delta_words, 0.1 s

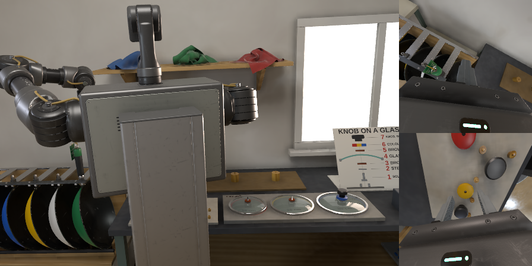R -197 642 1312, 0 100 0, 30 0 -95, 55. L -474 329 1420, -18 71 68, 97 0 25, 0. Base. Camera 1497, -1 26 97, 100 5 0

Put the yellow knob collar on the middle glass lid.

R right 1 down 24 away 1 tipaway 0 L right 0 open 1 B500500500
